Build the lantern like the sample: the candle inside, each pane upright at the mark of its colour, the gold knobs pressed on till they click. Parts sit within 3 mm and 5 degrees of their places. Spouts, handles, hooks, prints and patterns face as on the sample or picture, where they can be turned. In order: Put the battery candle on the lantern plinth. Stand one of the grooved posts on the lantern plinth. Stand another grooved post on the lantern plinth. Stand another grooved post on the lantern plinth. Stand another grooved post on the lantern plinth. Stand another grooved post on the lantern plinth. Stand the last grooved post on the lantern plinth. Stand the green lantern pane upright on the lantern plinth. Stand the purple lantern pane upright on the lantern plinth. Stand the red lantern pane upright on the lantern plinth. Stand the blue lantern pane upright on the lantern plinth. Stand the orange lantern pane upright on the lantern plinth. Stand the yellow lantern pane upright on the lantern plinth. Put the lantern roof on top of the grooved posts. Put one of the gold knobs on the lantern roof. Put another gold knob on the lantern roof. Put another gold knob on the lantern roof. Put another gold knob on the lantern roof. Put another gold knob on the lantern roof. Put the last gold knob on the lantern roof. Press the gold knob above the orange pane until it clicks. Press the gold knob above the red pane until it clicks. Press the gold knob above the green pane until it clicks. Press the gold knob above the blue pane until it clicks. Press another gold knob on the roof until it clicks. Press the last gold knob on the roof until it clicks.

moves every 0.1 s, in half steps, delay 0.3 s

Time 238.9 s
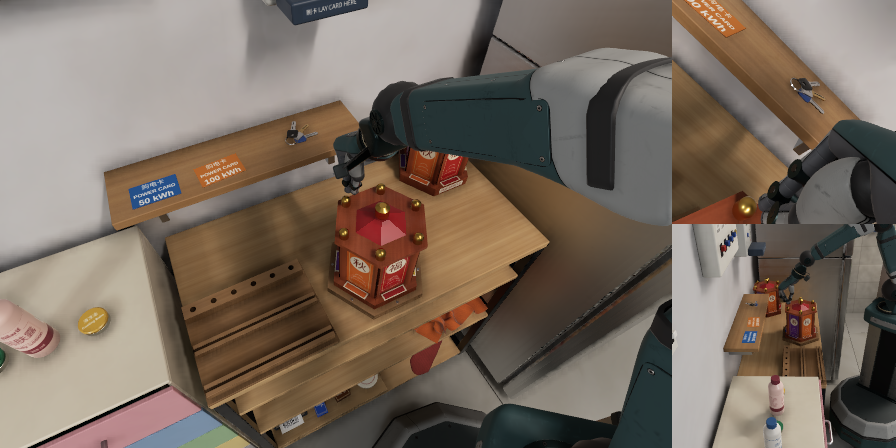C553 R506624364504600493456508589000t515542624i523548625m506549625e555529274

R499512499t500504499
R499516499m500499500
R500518500i501502500
R501522499t501507498i500497499m500497500
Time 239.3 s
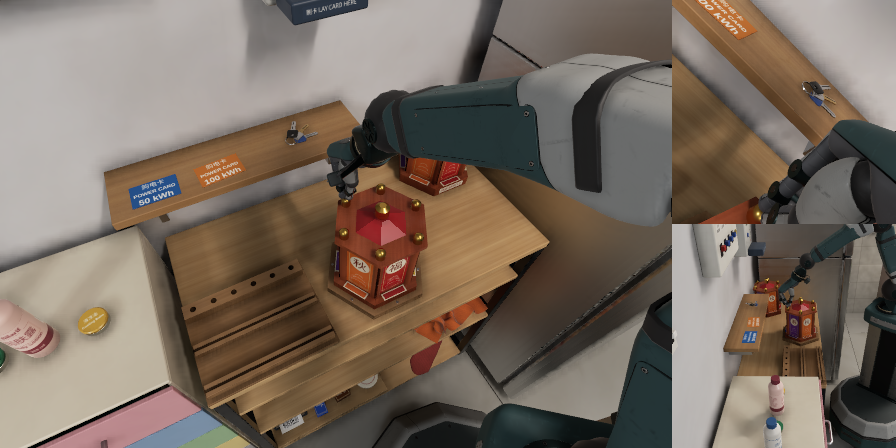C553 R504627364504600493454508589000t514541624i523548625m506550624e554529274

R501528499
R501528499i499497499
hold
Rt501509498i499496499
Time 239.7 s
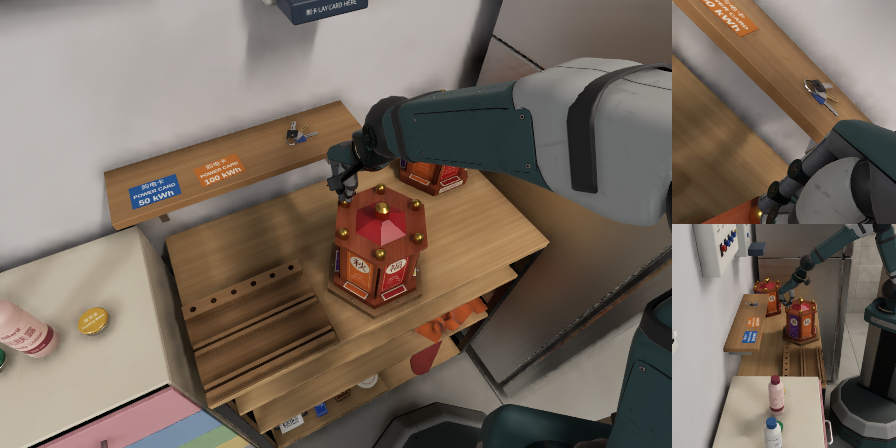C553 R504628364503600493455507589000t515540625i524547625m506547624e553530275

hold
R503526497
R503508497
R503490497
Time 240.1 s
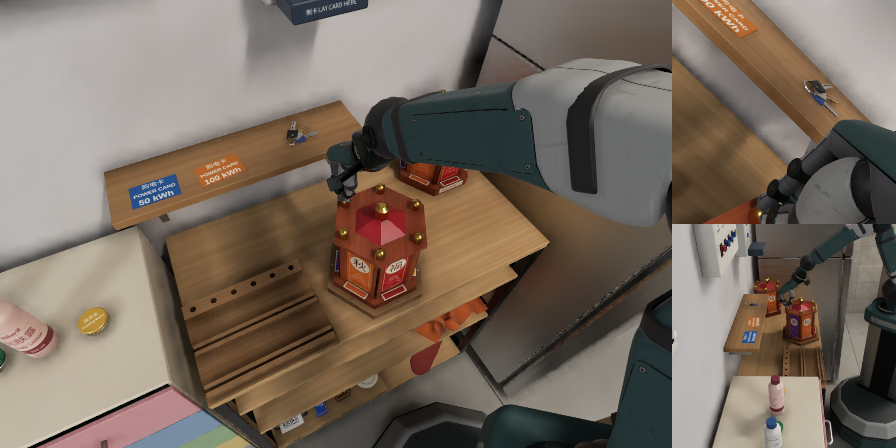C553 R504628364503600494455507589000t515540625i525548625m506547624e553530275

R502478496
R500474489t500501499i499502500m500502500
R499482470500496500500
R496494452500494500500t500506498i498499499m500499499
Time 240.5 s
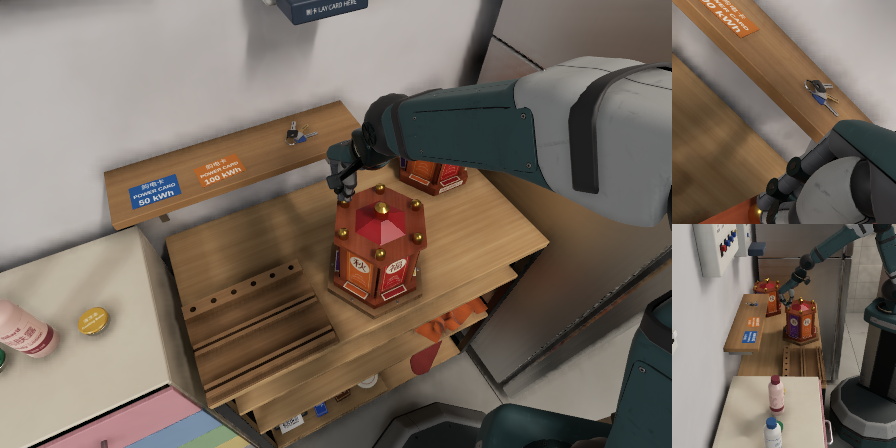C553 R504627363504600492455508589000t515542625i525548625m506548625e554530275

R493500435500492500500t501512496i498495498m499496498
R495502428500490500500t501513496m499495498
R496504440499492499500t501512495i498494498m499495497
R495508460499494499500t501509497i498495498m500496498
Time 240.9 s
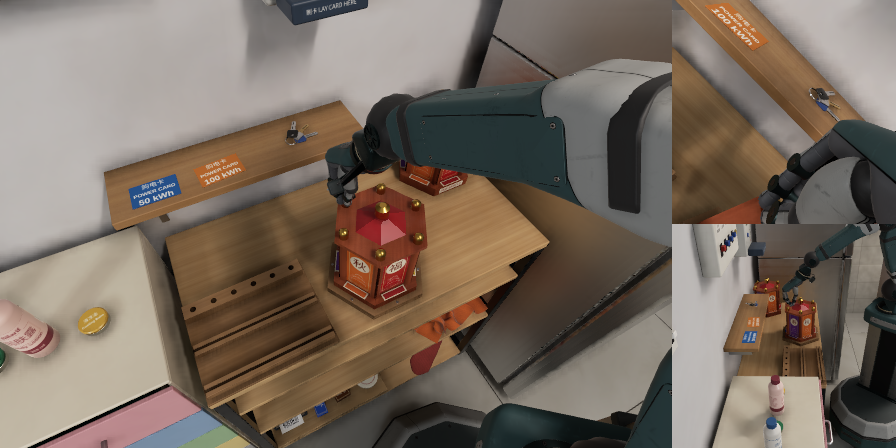C553 R503624356504600493452508587000t515542624i524550625m506550625e556528269

R496512479t500502499i499498499m501499499
R497512491t500502499i500499499m501500500
R497512497t500502499i500499500m499500500
R497512500m499499500
